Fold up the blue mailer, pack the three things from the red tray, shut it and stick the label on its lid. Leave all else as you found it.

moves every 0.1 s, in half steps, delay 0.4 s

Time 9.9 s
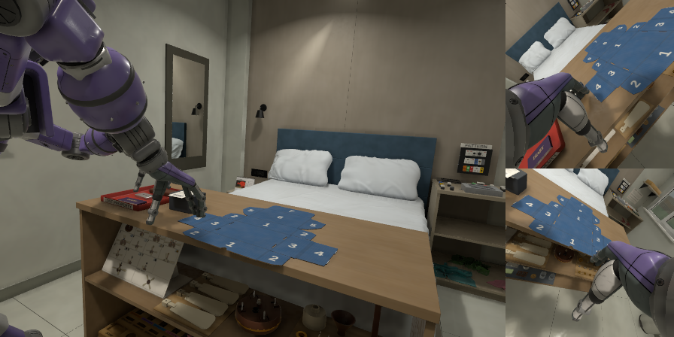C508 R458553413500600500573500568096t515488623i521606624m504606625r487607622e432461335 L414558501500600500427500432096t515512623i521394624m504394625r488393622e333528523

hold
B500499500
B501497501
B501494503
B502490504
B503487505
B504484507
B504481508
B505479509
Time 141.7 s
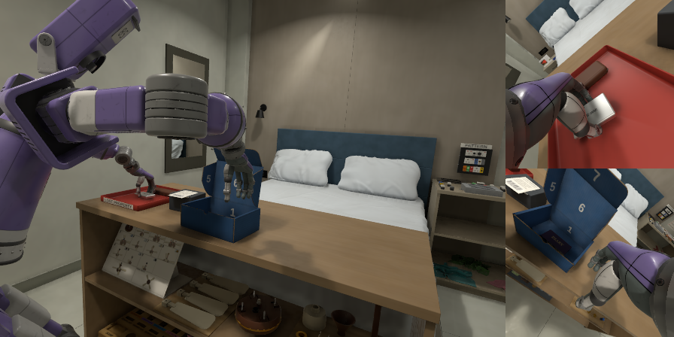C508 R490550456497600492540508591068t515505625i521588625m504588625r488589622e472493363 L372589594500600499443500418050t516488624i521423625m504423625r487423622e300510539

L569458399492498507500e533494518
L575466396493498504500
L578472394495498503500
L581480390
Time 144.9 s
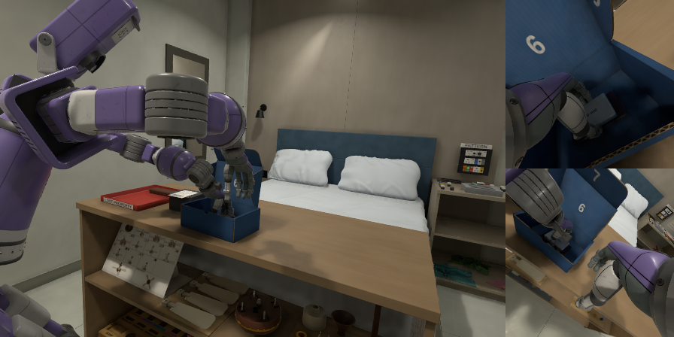C508 R490550456497600492540508591068t515505625i521588625m504588625r488589622e472493363 L476588507500600500445500416050t516488624i521423625m504423625r488423622e393526515

hold
Lt499490499i500505499m501503499r500501500
L498498501t499500500i500501500m500501500r500501500
L498492501t500501500i500499500m500499500r500499500
L499480498t500501500i500498500m500498500r500498500
L497456495t500501500i500497500m500497500r500497500
L491432491t500502500i500496500m500496500r500496500
L474420487498500501500t500505500i500493500m500492500r500491500
L454424484496500505500t500503500
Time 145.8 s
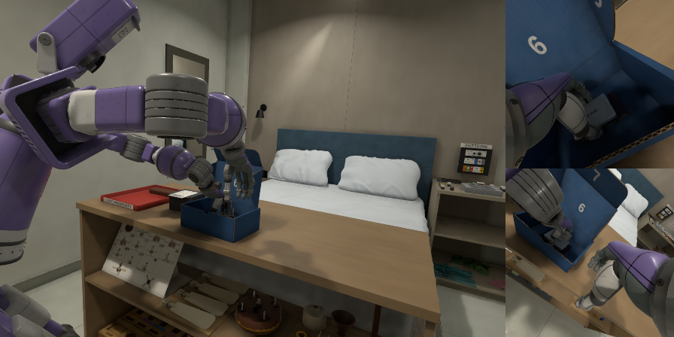C508 R490550456497600492540508591068t515505625i521588625m504588625r488589622e472493363 L476586507500600500445500416054t516490624i521421625m504422626r488422622e393525516

L426442487492500507500e464478546
L403466495489500509500t499500500e445490556
L391486513491500508500e425500563
L384496535492500507500i500499500e409502563
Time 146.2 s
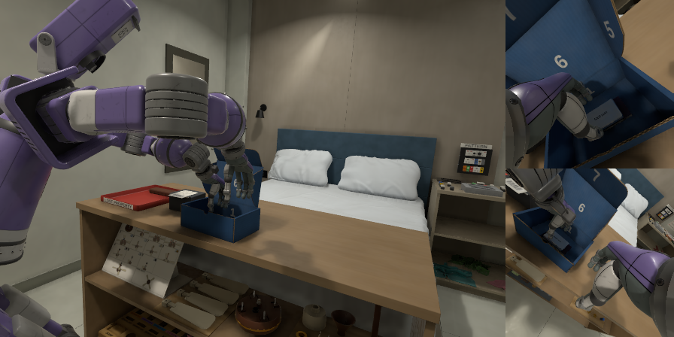C508 R490550456497600492540508591068t515505625i521588625m504588625r488589622e472493363 L472572505500600499445499416063t516493624i521416625m504415626r488415622e392521520

L384500558e388500563
L390504573e378494557
L396508584
L402506594
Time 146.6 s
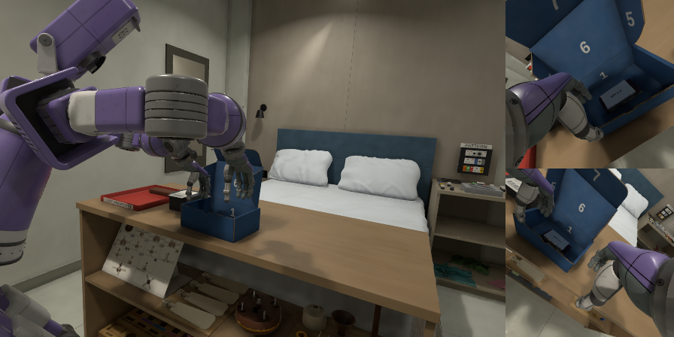C508 R490550456496600493540508591068t515505625i521588625m504588625r488589622e472494363 L450566506496600493445492417065t515494624i521414625m504413625r488413622e380518531

L414504601
L426504608e382476511
L434504615e394474502
L439504619e410476495
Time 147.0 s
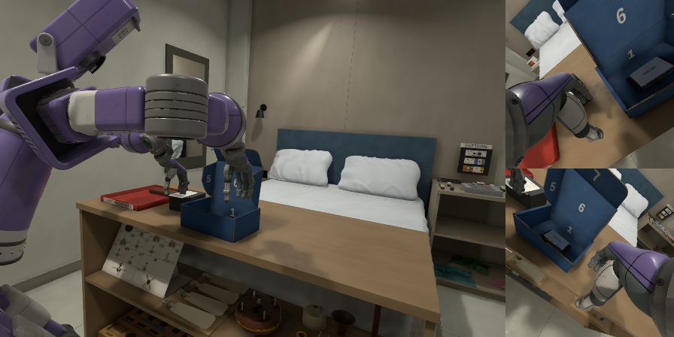C508 R490550456496600493540508591068t515505625i521588625m504588625r488589622e472493363 L427566522495599491446490417066t515494624i522413625m504413625r488413622e354517544

L440504626
L443502626502498499500
L443504626503496498500
L443504626503494498500
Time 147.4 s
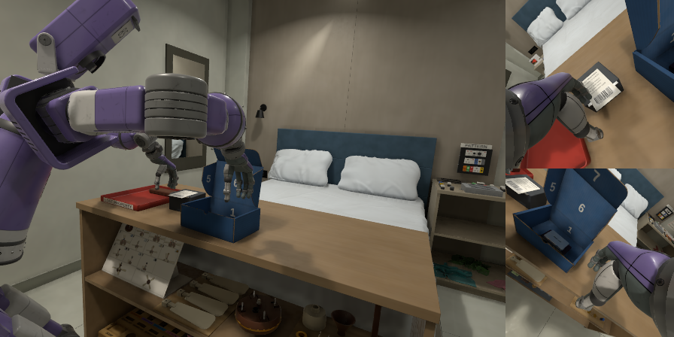C508 R490550456497600493540508591068t515505625i521588625m504588625r488589622e472493363 L409567550494599491446489417066t515494624i522413625m504413625r488413622e323512546

L445502623505494497500e478492494
L448502623507492496500e490488499
L450504620509490495500
L453504616510488497500
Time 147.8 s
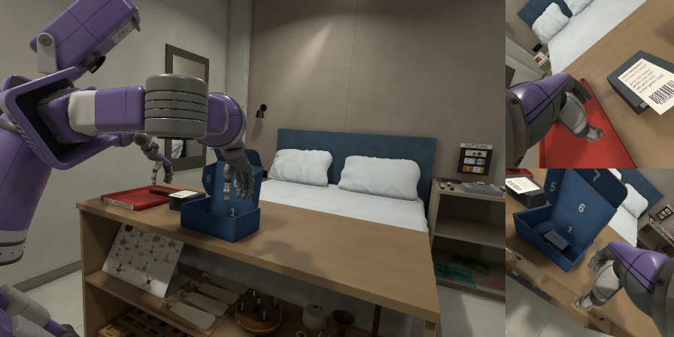C508 R490550456497600493540508591068t515505625i521588625m504588625r488589622e472493363 L396568577495600492448490415066t515494624i522413625m504413625r488413622e312510544

L460502600510488497500
L472504573507492496500
L487502537503496498500
L498500508
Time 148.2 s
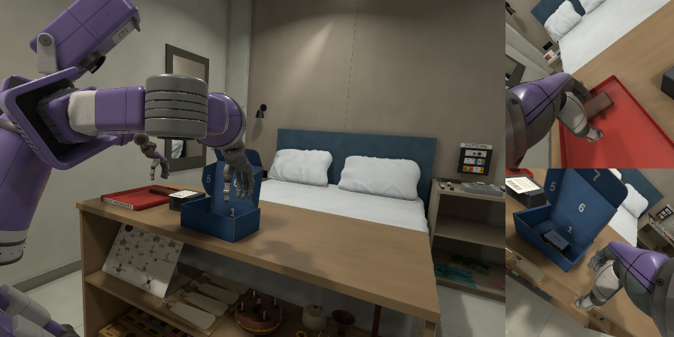C508 R490550456497600492540508591068t515505625i521588625m504588625r488589622e472493363 L385568604498600497454496412066t515494624i522413625m504413625r488412622e312509544

hold
hold
hold
hold
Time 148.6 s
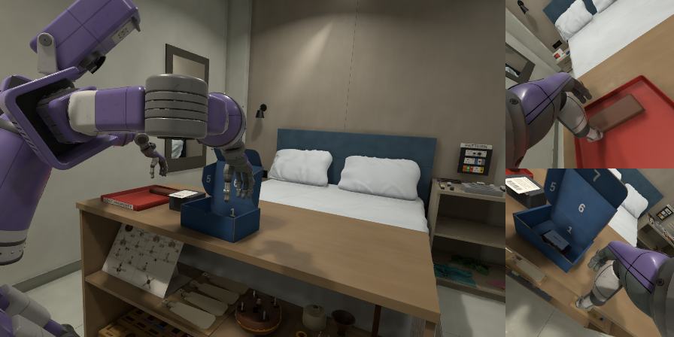C508 R490550456497600492540508591068t515505625i521588625m504588625r488589622e472493363 L381569614500600499457499410066t515494624i522413625m504413625r488412622e314510544

L511518499t500501500i499499500m500499500r500499500
L524538498
L530556497i500499500
L528568496
L519568496
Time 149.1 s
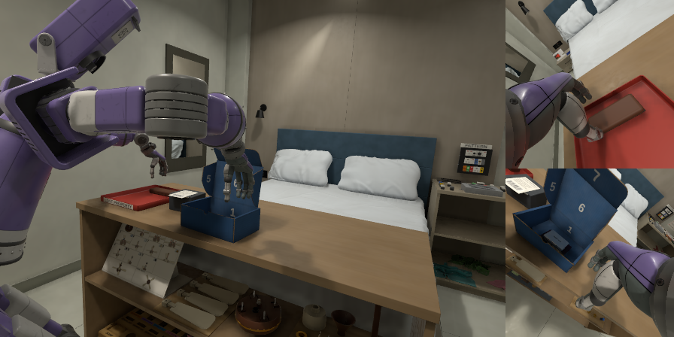C508 R490550456497600492540508591068t515505625i521588625m504588625r488589622e472493363 L382569614500600500457500410066t515494624i521413625m504413625r488412622e315510545

L508558498
L502540499
L500524500
hold
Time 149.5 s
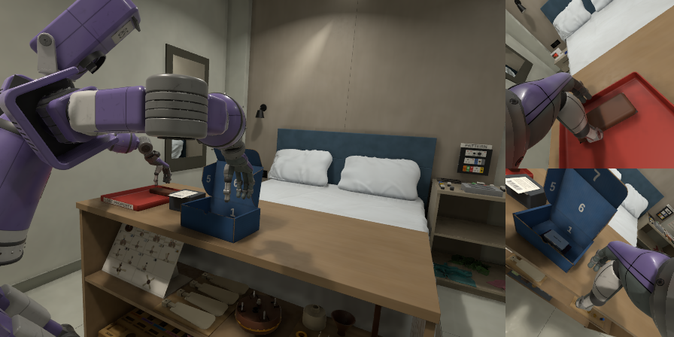C508 R490550456497600492540508591068t515505625i521588625m504588625r488589622e472493363 L388582614500600499457499410067t515495624i521412625m504412625r488412622e321516545

hold
L500500500
hold
Lt500497500i500504500m500503500r500503500
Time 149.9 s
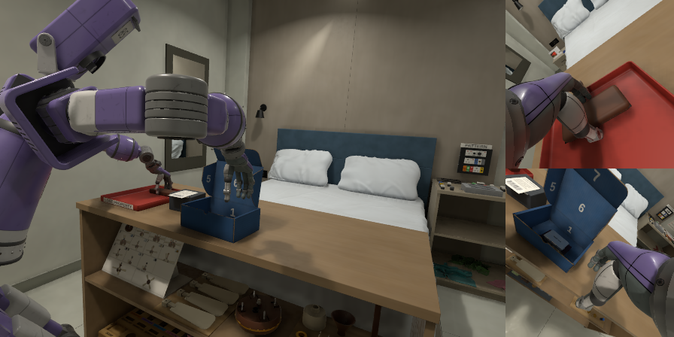C508 R490550456497600492540508591068t515505625i521588625m504588625r488589622e472493363 L388590613500600500457500410067t515495624i521412625m504412625r488412622e323519545

Lt500495500i500506500m500505500r500505500
Li500506500m500505500r500505500
Lt500496500i500506500m500505500r500505500
Lt500496500i500505500m500505500r500505500
Lt500496500i500505500m500505500r500505500
Lt500501500i500500501m500505500r500505500
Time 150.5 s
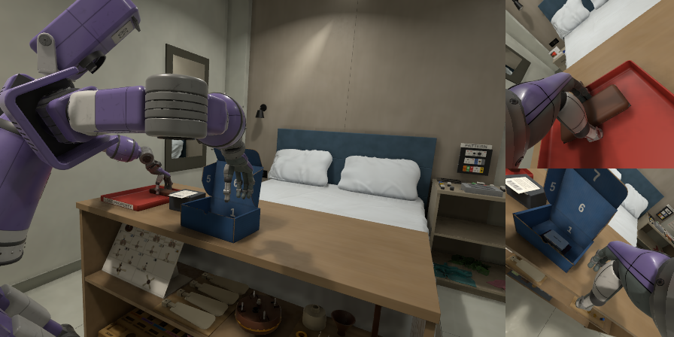C508 R490550456497600492540508591068t515505625i521588625m504588625r488589622e472493363 L388590613500600500457500410060t515491624i521417625m504416625r488415622e323519544

Lt500496500i500501500m500501500r500505500
Lt501488499i500505499m500501499r500501500
Lt501480498i500509499m500503499r500501500
L500498500r500502499
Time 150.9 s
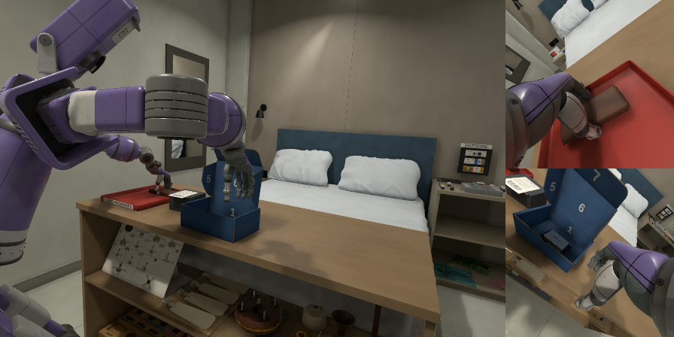C508 R490550456497600492540508591068t515505625i521588625m504588625r488589622e472493363 L388590613500600500457500410053t515489624i521421625m504421626r488421622e323519544

L500490500t500481498i499511499m500506499e499488503
L500478500
L501458490
L503444473498502501500
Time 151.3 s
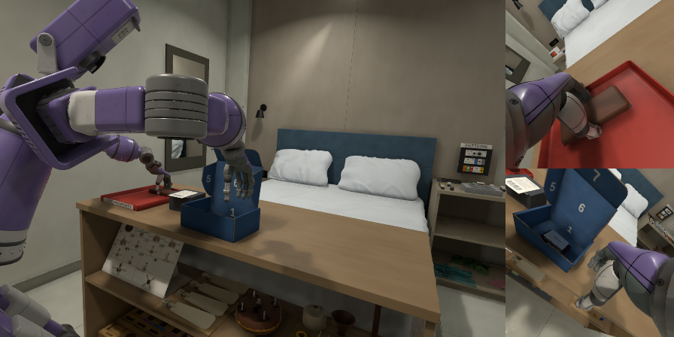C508 R490550456497600492540508591068t515505625i521588625m504588625r488589622e472493363 L388590613500600500457500410051t516488624i521421625m504421625r488421622e323519545

L506442441497506502500
L509454410493510504500
L516460386491512505500
L522466375491512505500
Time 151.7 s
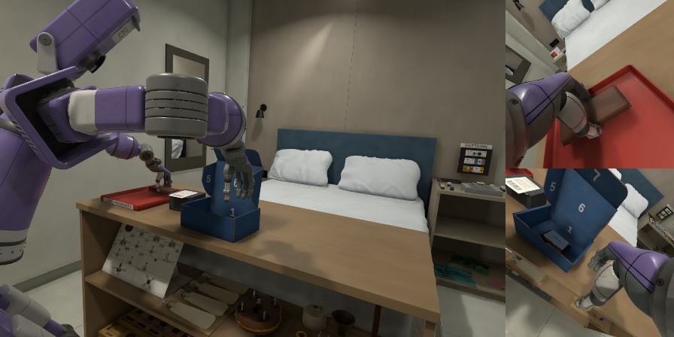C508 R490550456497600492540508591068t515505625i521588625m504588625r488589622e472493363 L388585612500600500457500410051t516488625i521422626m504422625r487422621e321516545

L530470373491510505500t499481497e485486497
L537472374493508504500e502486503
L547478375495506503500
L555482377495504503500
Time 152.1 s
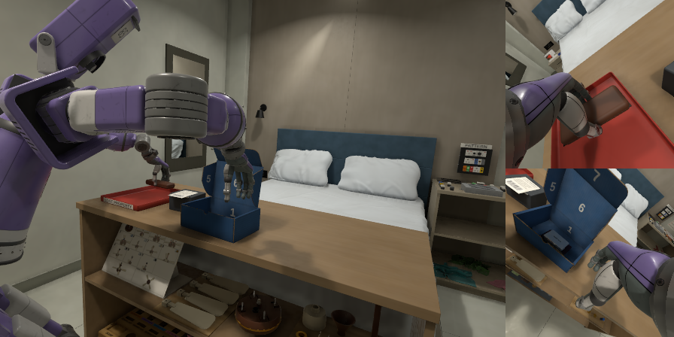C508 R490550456497600492540508591068t515505625i521588625m504588625r488589622e472493363 L391574591497600496450495413051t516488625i521422626m504422625r487422621e310511543

L562484385
L568486384
L572486384e596514512
L575488384e613512505
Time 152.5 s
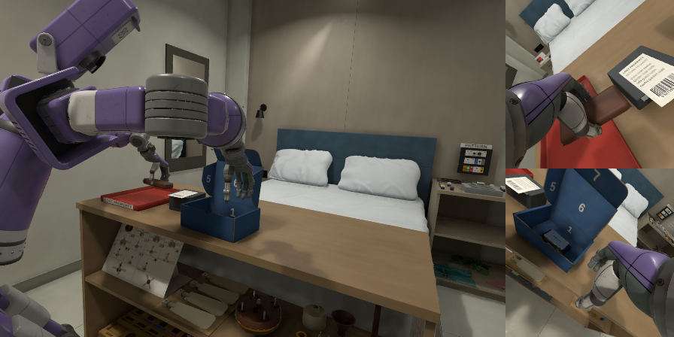C508 R490550456497600492540508591068t515505625i521588625m504588625r488589622e472493363 L399568563495600492446491416051t515488625i521422626m504422625r487422621e314510545

L582490392e622516496
L588492400e629514485
L595494412502502499500e628512471
L604496419e629510460
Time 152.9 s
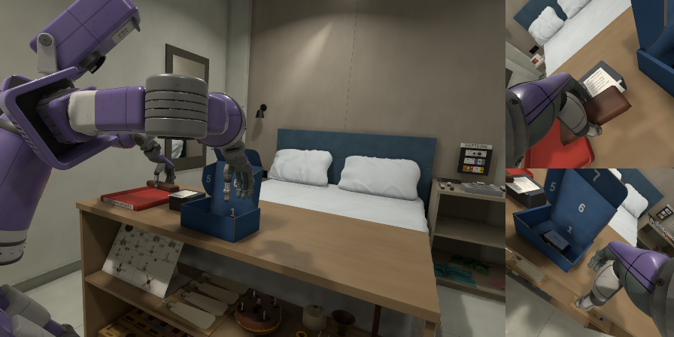C508 R490550456497600492540508591068t515505625i521588625m504588625r488589622e472493363 L412565541494599491446490416051t515488625i521422626m504422625r487422621e329513547

L607500426501500497500e622506448
L610502431503500496500e614504438
L610506443e601502434
L600516462504500495500e580502439
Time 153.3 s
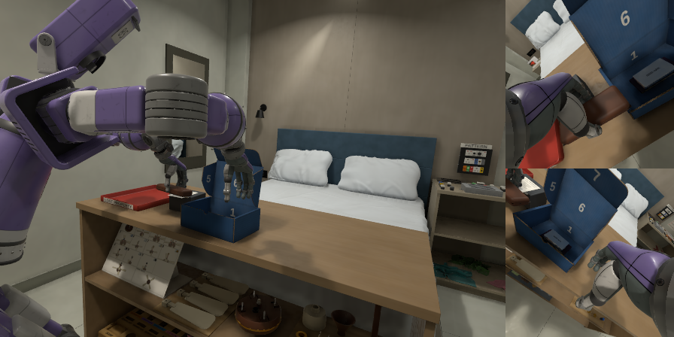C508 R490550456497600492540508591068t515505625i521588625m504588625r488589622e472493363 L434563517494600492445490417051t515488625i521422626m504422625r487422621e364516541

L591528490506500494500
L577540514508500493500
L559548527508500493500
L542552527506502494500t498481497i500511498r500502500
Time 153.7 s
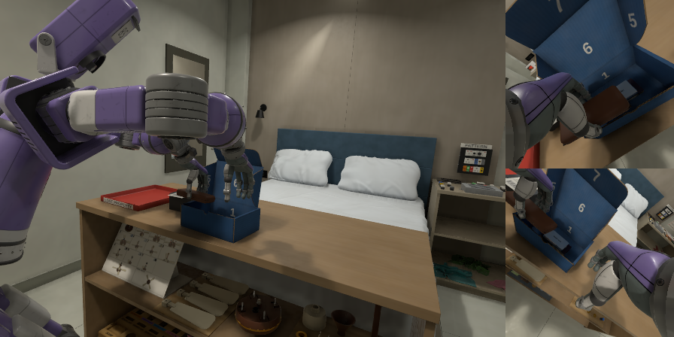C508 R490550456497600492540508591068t515505625i521588625m504588625r488589622e472493363 L458564503495600494446492416051t515488624i521422626m504422625r487422621e386517527

L524552519
L508546509
L500540504
L499530503t501481498i500510499e500508496
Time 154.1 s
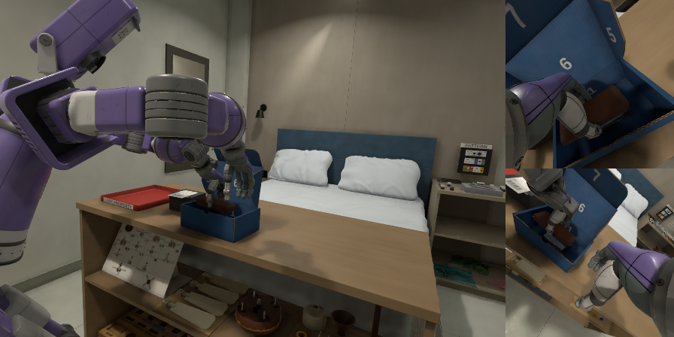C508 R490550456497600492540508591068t515505625i521588625m504588625r488589622e472493363 L473572505498600498446498416051t515488624i521422626m504422625r487422621e392519520

L498516501
hold
hold
hold
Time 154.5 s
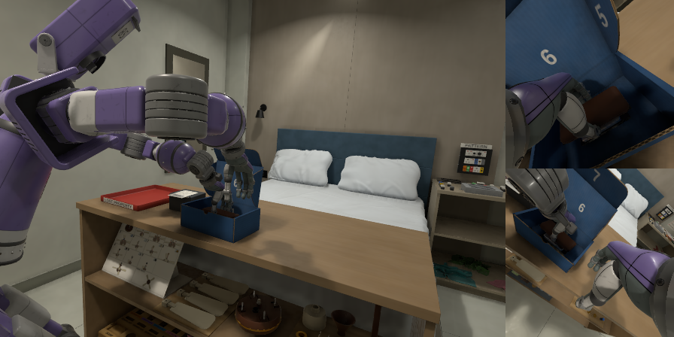C508 R490550456497600492540508591068t515505625i521588625m504588625r488589622e472494363 L476582507500600499445499416051t513488624i521422625m504422625r487421622e393524517

Lt501490499i500505499m500503499r500501500
L500498500t499500500i500501500m500501500r500500501
R500494504 L500492500t500501500i500499500m500499500r500499500
R500484512 L500482500t500501500i500498500m500498500r500498500
R500456532502498499500 L494458497t500501500i500498500m500497500r500497499
R503428554502496499500 L483436491t500502500i500497500m500497500r500497500
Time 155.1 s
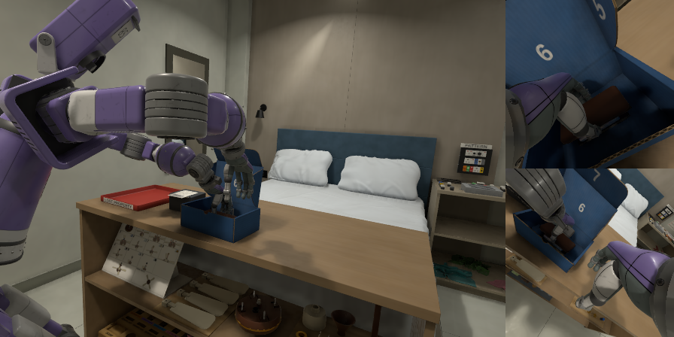C508 R490550456497600492540508591068t515505625i521588625m504588625r488589622e472493363 L476584507500600500445500416052t514488624i521422625m504421625r487421622e393524516

R500416569502496499500 L462432485497500502500t501503500i500495500m500495500r500495500
R498416574 L436444483494500506500t501502500e471476542
R494422579502500499500e514442575 L410462491491498508500e452484552
R489430587502502499500e509440582 L389478503489500509500t501500500
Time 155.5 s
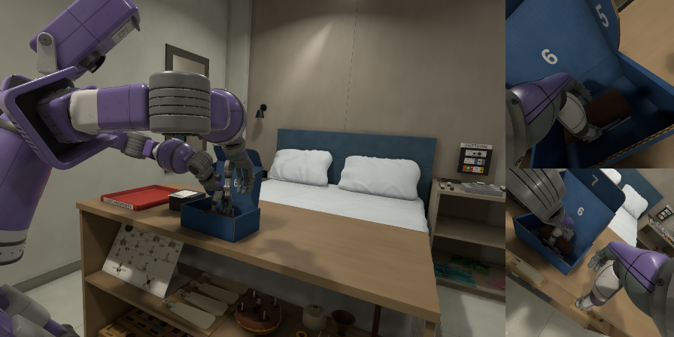C508 R490546459497600493539508592068t515505625i521588625m504588625r488589622e473491366 L475579507500600500445500416056t513490624i521420625m504419625r487419622e393522518

R486442593502506499500e504446589 L383492529491500508500
R482452599500508500500e499452597 L384500551
R481462605500510500500e493458605 L392504565497504502500
R480468608500512500500e485464612 L403504573498508501500
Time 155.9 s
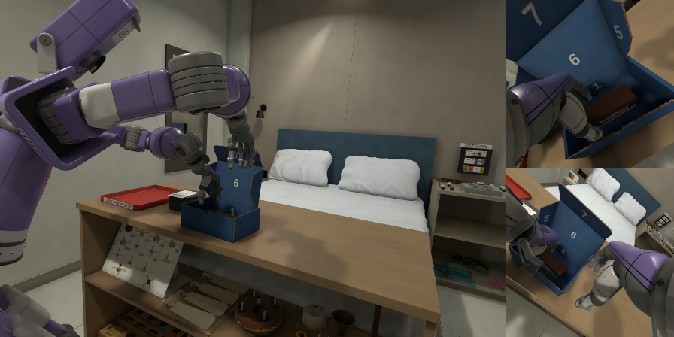C508 R490527475497600494538507592068t515505625i521588625m504588625r488589622e478480381 L462567503498600496445495416063t514493625i521415625m504414625r487414622e386518527

R486476609498512501500e480476615 L425502570499518503500
R495486610498510501500e473488616 L449498565499528503500
R511496609497510499500e466502620 L479496560499538503500
R520504608496510500500e458516625 L500494557498548501500
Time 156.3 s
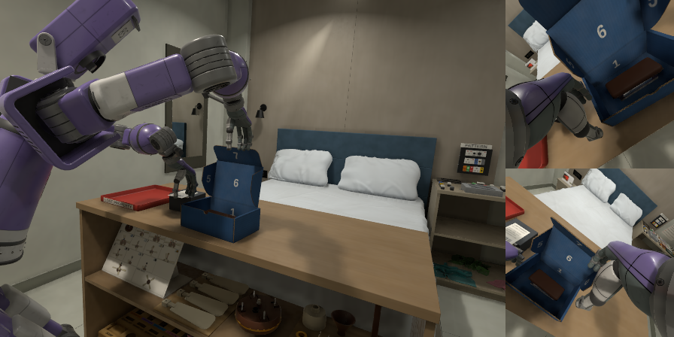C508 R487516497497600494543507590068t515505625i521588625m504588625r488589622e478469403 L437566513495600492444490417063t515492624i521415625m504414625r487414622e363518540

R522506600497508502500e451526617 L514492558500554500500
R521508582498506501500 L523492558500558500500
R515506547 L529492555500558500500
R507502517 L531490556500560500500
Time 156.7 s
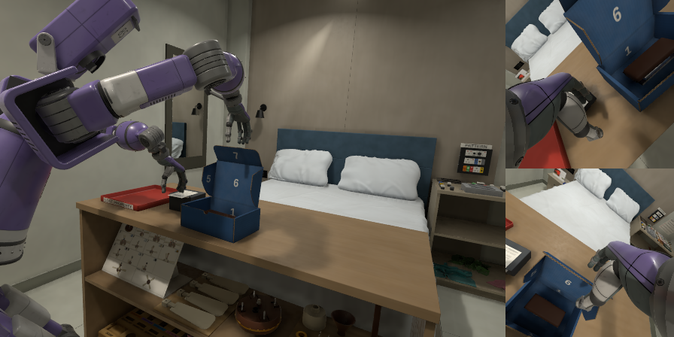C508 R486513524495599491551510585068t515505625i521588625m504588625r488589622e469467436 L425565529492599493426489434063t515493624i521415625m504414625r487414622e340513547

L531488556500560500500
R503500498500500500500 L534488557502560499500
L536492556502560499500
L535494554501558502500
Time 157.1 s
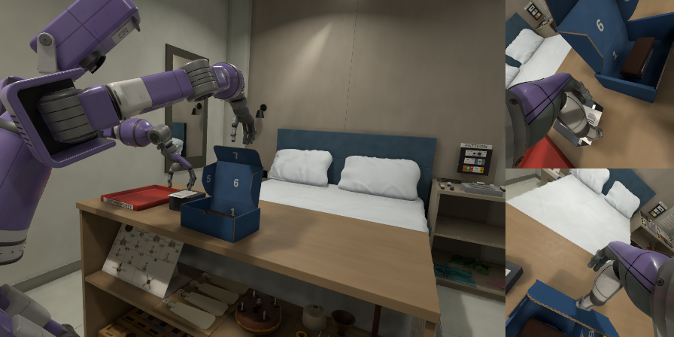C508 R489514539493599490554512583068t515505625i521588625m504588625r488589622e462472451 L431564542489599496405488471063t515493624i521415625m504414625r487414622e339510547

L523496537501540502500
L514496522502524499500
L505498509502510499500
hold
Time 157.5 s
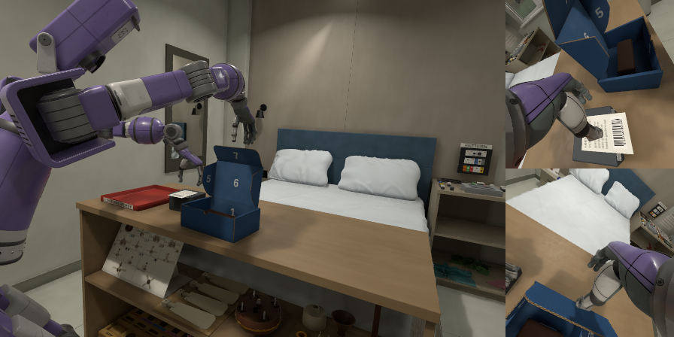C508 R489514539493599490554512583068t515505625i521588625m504588625r488589622e462472451 L437561553488599501401488510063t515493624i521415625m504414625r487414622e346510547

hold
R500500500
hold
hold
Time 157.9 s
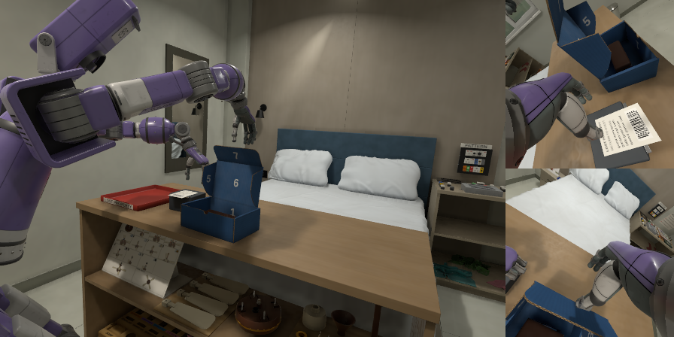C508 R489514539493599490554512583068t515505625i521588625m504588625r488589622e462472451 L441561558488599503406488531063t515493624i521415625m504414625r487414622e355510545

R499498498
R498498497
hold
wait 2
R496520493493500504500 Lt500499500i500501500r500503500
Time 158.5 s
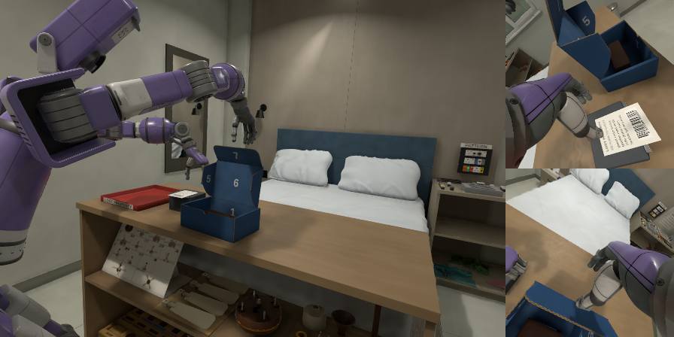C508 R489514538493599490554512583068t515505625i521588625m504588625r488589622e462472451 L441561558488599504406488530063t515493624i521415625m504414625r487414622e354510545

R489542485488498507500 L505502497t500493500i500504500m500502500
R480554472486498508500 L523512487t500498500i500502500r500502500
R472552458488498507500 L541524475t500494500i500503500m500503500
R466540443e533488445 L558534460t500501500i500499500m500501500e551510481
R461526435497500504500e534476430 L569538452i500499500e561510475
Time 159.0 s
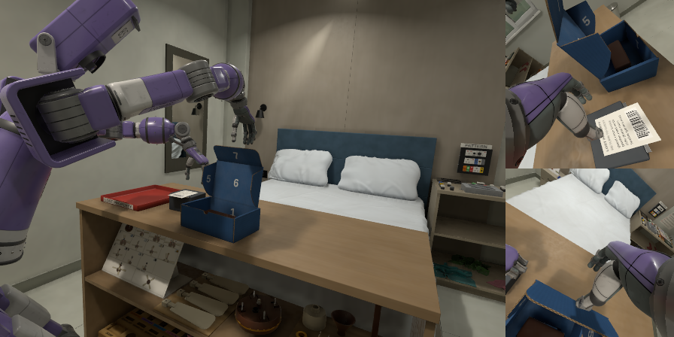C508 R488515537492599488554514583068t515505625i521588625m504588625r488589622e462472450 L441561558488599504406488530063t515492624i521415625m504414625r487415622e354510545

R458524429 L571540451502498499500i500499500
R456528430 L566544454
R458536434 L551544460
R458544437e518496446 L534542463
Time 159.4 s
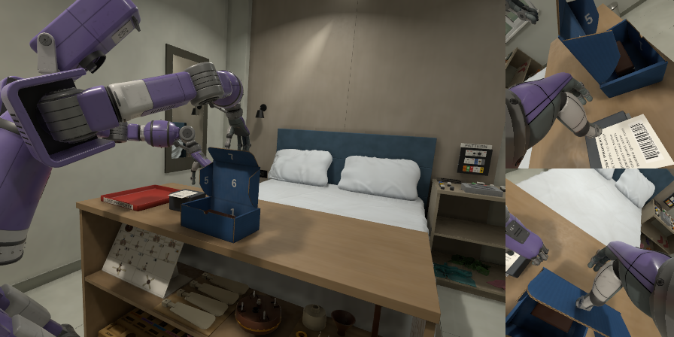C508 R481526527488597480552523582068t515505625i521588625m504588625r488589622e469471439 L451567552488599503406488531056t515488625i521418625m504417625r487417622e366513541

R460552442 L516530471
R466554448502500499500 L502516476
R475550459506500494500t499499499 L498508488
R482542469511500491500
